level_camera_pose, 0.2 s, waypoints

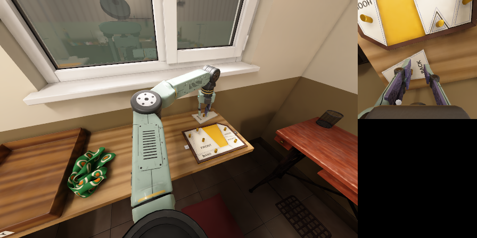R 151 449 592, 0 100 6, -100 0 -8, 30. Base. Head -14 40. Camera 517, 0 64 76, 100 0 0
R538612398500600506400500492030 B500500500 E500500

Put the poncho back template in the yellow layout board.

R541613406500600510400500500030
